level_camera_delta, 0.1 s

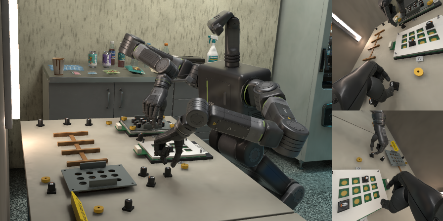R -6 462 1579, 0 100 0, -40 0 -92, 18, tips 15 24 124, 15 71 125, 6 43 72, -10 39 64, -21 39 58. L 39 520 1334, 0 100 0, 81 0 -59, 8, tips 16 -29 123, 16 -60 123, 6 -44 73, -10 -40 65, -21 -39 59. Base. Camera 568, 2 25 97, 100 -6 0

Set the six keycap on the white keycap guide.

R456487551500511500501t500500500i500500500m500501502r500501502l500500501 L500500500500500500504t499505501i499489502m500500501r500500501l500500501 B500500500
